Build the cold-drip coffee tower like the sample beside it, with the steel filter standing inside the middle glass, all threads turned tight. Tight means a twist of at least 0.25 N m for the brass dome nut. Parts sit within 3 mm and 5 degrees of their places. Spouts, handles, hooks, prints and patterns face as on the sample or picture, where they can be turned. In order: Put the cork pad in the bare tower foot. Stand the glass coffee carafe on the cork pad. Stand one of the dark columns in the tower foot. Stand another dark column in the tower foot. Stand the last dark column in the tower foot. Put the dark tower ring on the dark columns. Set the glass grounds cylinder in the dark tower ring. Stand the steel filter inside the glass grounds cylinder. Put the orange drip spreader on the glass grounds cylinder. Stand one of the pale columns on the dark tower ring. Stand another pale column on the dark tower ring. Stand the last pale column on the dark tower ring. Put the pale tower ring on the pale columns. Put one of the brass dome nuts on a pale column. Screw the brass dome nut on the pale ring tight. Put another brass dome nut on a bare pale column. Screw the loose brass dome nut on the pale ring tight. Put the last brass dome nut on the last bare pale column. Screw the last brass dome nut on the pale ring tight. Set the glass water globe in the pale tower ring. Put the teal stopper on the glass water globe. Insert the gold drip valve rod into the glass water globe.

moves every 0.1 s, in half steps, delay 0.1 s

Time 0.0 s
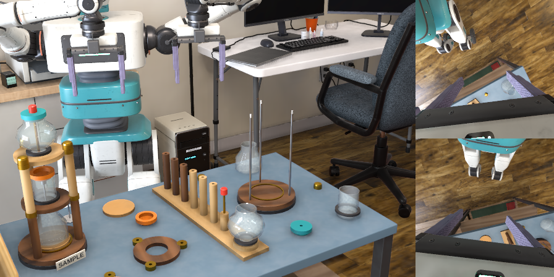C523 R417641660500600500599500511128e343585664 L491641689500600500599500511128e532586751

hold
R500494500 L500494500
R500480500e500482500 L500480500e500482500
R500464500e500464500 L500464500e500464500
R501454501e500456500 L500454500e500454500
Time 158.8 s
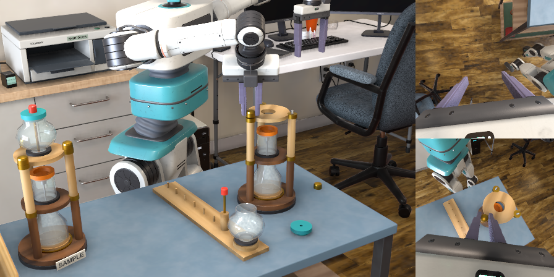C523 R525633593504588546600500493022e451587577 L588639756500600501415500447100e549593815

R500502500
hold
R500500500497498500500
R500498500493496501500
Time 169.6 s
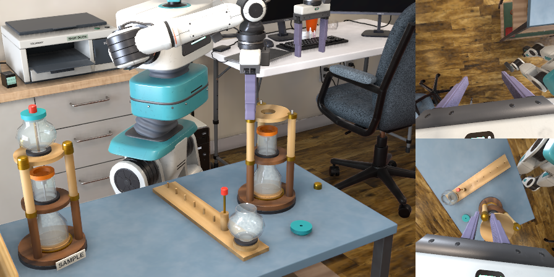C523 R525635592500600500509500600033e454586578 L589639756500600501415500447100e549593815

R500500500500500500467
hold
hold
hold
hold
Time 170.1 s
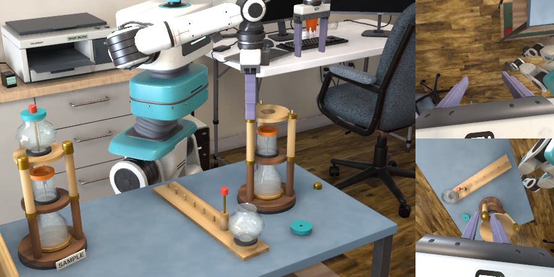C523 R525635592500600500508500600029e453586578 L589639756500600501415500447100e549593815

hold
R500500500500502500500
R500502500500514500500
R500502500500530500500
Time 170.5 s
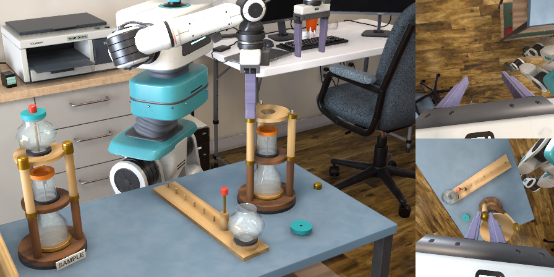C523 R525635592500600500510500599022e453586578 L588639756500600501415500447100e549593815

R500502500500560500500
R500502500500586500500
R500504500500598500500e500490503
R500502500500600500500
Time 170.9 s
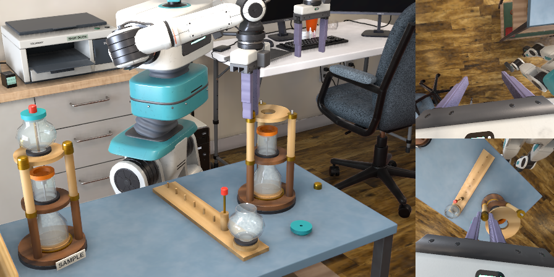C523 R525635592500600500558500582022e453586578 L588639756500600501415500447100e549593815

R500502500500602500500
R500504500500602500500
R500502500500602500500e497490503
R500502500500600500500
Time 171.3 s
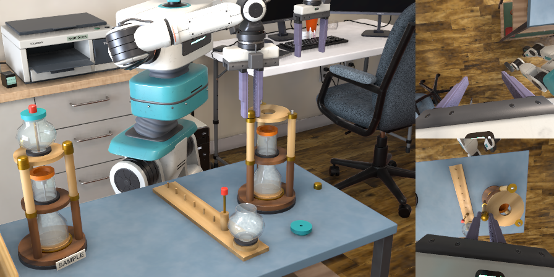C523 R525635592500600499598500518021e453584578 L588639756500600501415500447100e549593815

R500502500500600500500
R500502500501602499500
R500502500501602499500e497490503
R500502500500602500500
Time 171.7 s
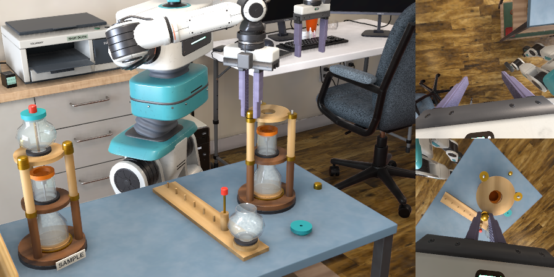C523 R525635592500600500583500444022e453583579 L588639756500600501415500447100e549593815

R500502500500602500500
R500502500500600500500
R500502500500600500500e494490503
R500502500500602500500
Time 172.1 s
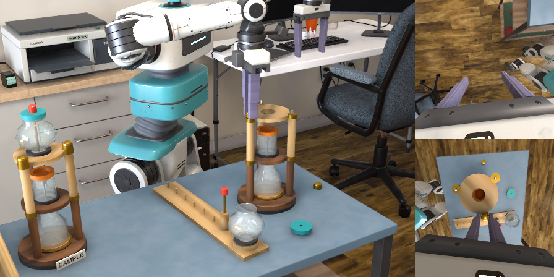C523 R525635592500600500521500402022e453581579 L588639756500600501415500447100e549593815

R500502500500602500500
R500502500500602500500e496488504
R500502500500600500500
R500502500500600500500
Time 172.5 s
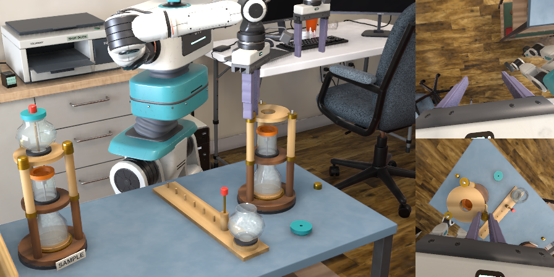C523 R525635592500600500446500416022e452578580 L588639756500600501415500447100e549593815

R500502500500602500500
R500502500500602500500
R500502500500600500500e497486506
R501502501500600500500
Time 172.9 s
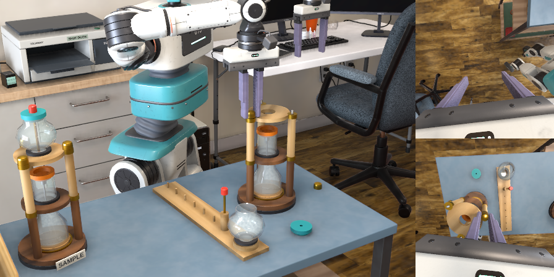C523 R525635592500600500403500477022e452577581 L588639756500600501415500447100e549593815

R501502501500602500500
R500502500500602500500
R500502500500600500500e497486506
R501502501500598500500
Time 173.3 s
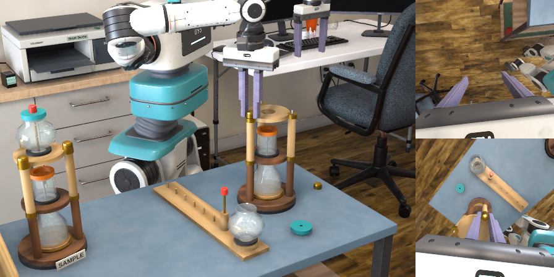C523 R525635592500600500414500552022e451574582 L588639756500600501415500447100e549593815

R501500501500584500500
R501500501500564500500
R500500500500536500500
R500500500500512500500
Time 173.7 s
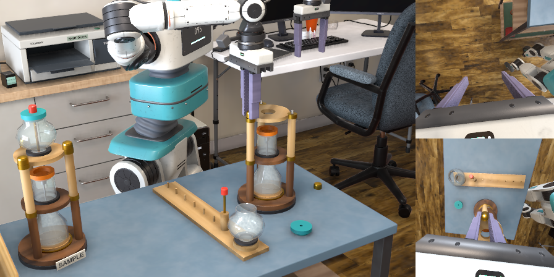C523 R525635592500600500455500590022e451572583 L588639756500600501415500447100e549593815

hold
hold
R501500501500500500511
hold
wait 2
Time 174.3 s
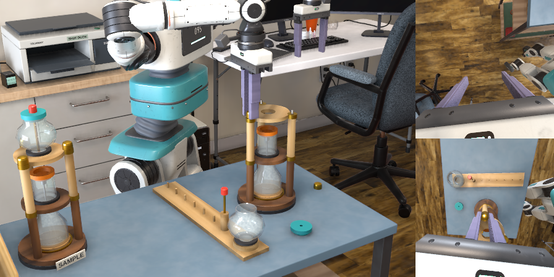C523 R525635592500600500458500591023e451572583 L588639756500600501415500447100e549593815

R500500500
hold
R499500499500494500500
R500500500500480500500
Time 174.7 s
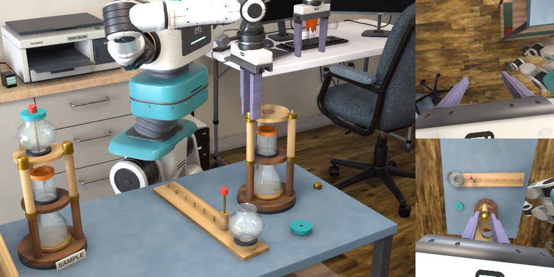C523 R525635592500600500457500590033e451572583 L588639756500600501415500447100e549593815

R500500500500456500500
R500500500500424500500e500506497
R500500500500404500500
R500500500500398500500
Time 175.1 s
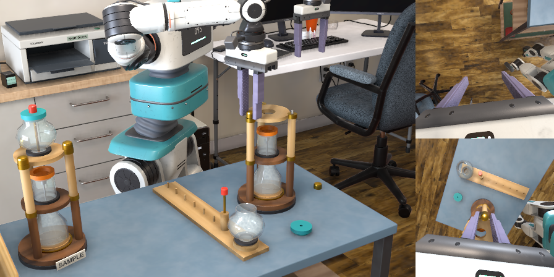C523 R525635592500600500423500564033e451573582 L588639756500600501415500447100e549593815

R500500500500398500500
R500500500500398500500e500508497
R500500500500398500500
R500500500500398500500
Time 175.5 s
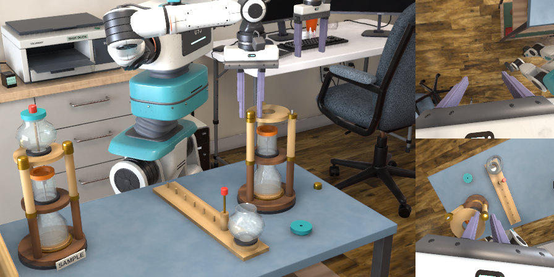C523 R525635592500600500400500491033e451575581 L588639756500600501415500447100e549593815

R500500500500398500500
R500500500500398500500e500506497
R500500500500398500500
R500500500500396500500
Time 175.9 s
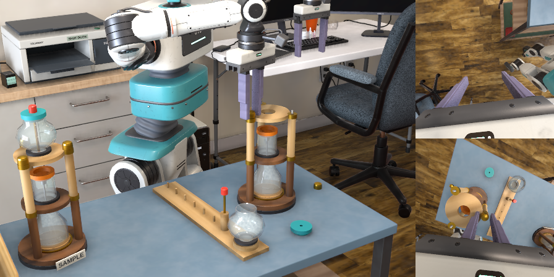C523 R525635592500600500436500423033e452578580 L589639756500600501415500447100e549593815

R500500500500396500500
R500500500501398499500e500506497
R500500500500398500500
R500500500500398500500
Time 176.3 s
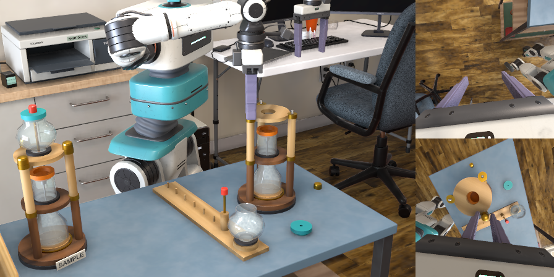C523 R525635592500600500509500400033e452580580 L589639756500600501415500447100e549593815

R500500500500398500500
R500500500500398500500e500502500
R500500500500398500500
R500500500500398500500
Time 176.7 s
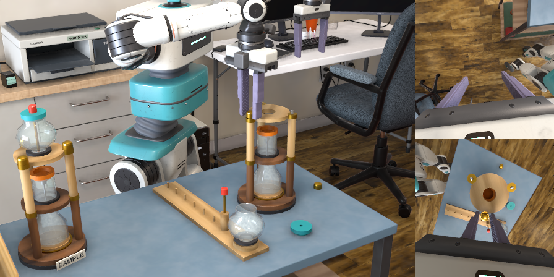C523 R525635592500600500576500436033e453581579 L588639756500600501415500447100e549593815

R500500500500398500500
R500500500500398500500
R500500500500398500500e501504499
R500500500500398500500
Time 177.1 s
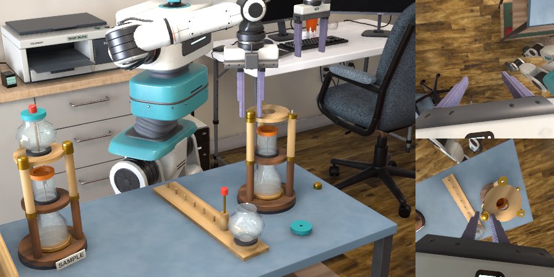C523 R525635592500600500600500508033e453584578 L588639756500600501415500447100e549593815

R500500500500396500500
R500500500499396501500
R500500500499398501500e503502500
R500500500500398500500
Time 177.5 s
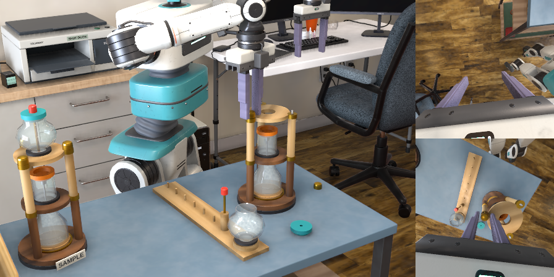C523 R525635592500600500565500576033e454585578 L589639756500600501415500447100e549593815

R500500500500408500500
R500500500500424500500
R500500500500448500500
R500500500500478500500
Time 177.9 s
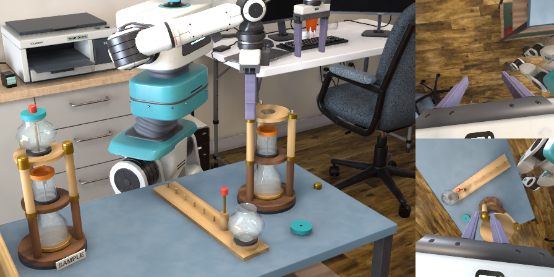C523 R525635592500600500506500600033e454587578 L588639756500600501415500447100e549593815

hold
R500500500500500500500
R500500500500500500468
hold
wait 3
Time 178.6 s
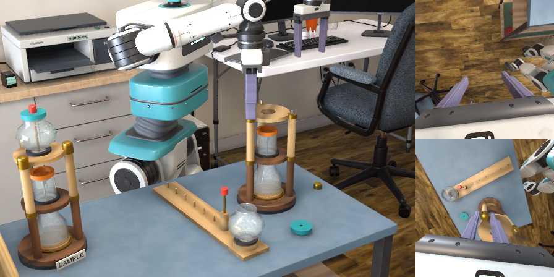C523 R525635592500600500501500600033e454587578 L588639756500600501415500447100e549593815

hold
R500500500500506500500
R500502500500520500500e499494501
R500502500500544500500
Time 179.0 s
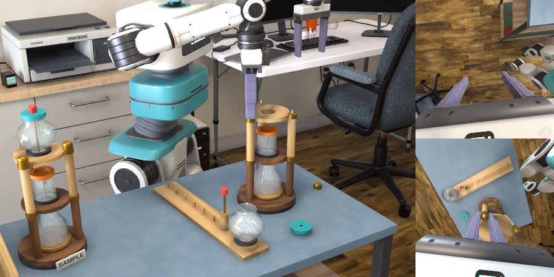C523 R525635592500600500503500600023e454587578 L588639756500600501415500447100e549593815

R500502500500574500500
R500502500500594500500
R500504500500600500500e497490503
R500504500500602500500
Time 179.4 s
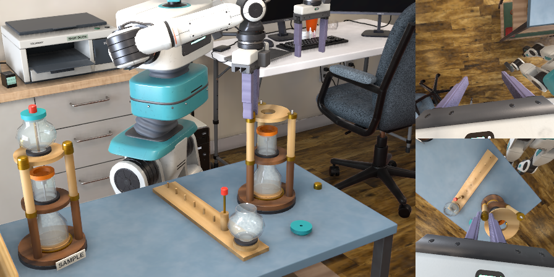C523 R525635592500600500551500586023e454586578 L588639756500600501415500447100e549593815

R500502500500602500500
R500502500500602500500
R500502500500600500500e497490503
R500504500500600500500
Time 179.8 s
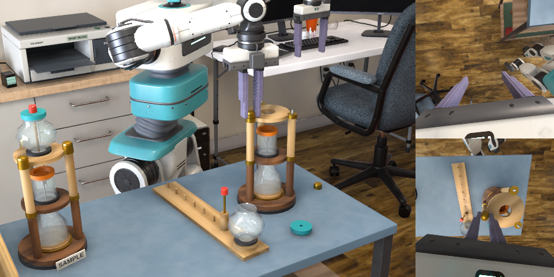C523 R525635592500600500597500525023e453584578 L588639756500600501415500447100e549593815

R500504500500602500500
R500504500500602500500
R500504500500602500500e497490503
R500504500500602500500
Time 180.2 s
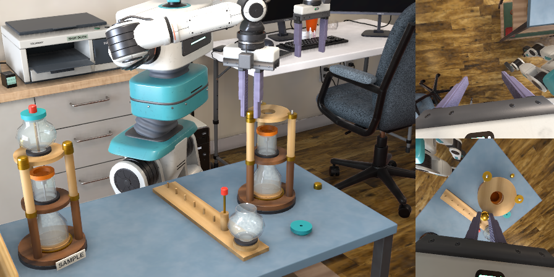C523 R525635592500600500587500451023e453583579 L588639756500600501415500447100e549593815

R500504500500600500500
R500504500500600500500
R500502500500602500500e497490503
R500502500500602500500
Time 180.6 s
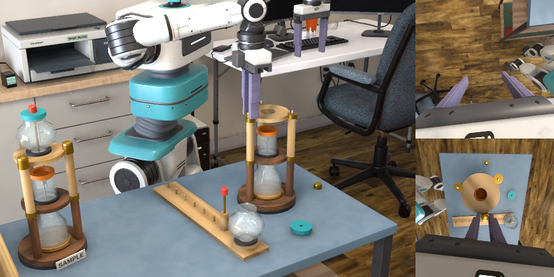C523 R525635592500600500528500404023e453581579 L588639756500600501415500447100e549593815

R500504500500600500500
R500502500500600500500e496488504
R500502500500602500500
R500502500500602500500
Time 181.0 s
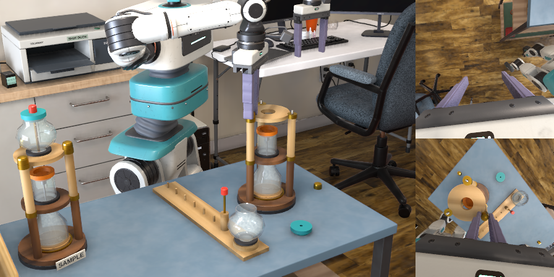C523 R525635592500600500453500412023e452578580 L588639756500600501415500447100e549593815

R500502500500602500500
R500502500500602500500
R500504500500600500500e497486506
R500504500500600500500
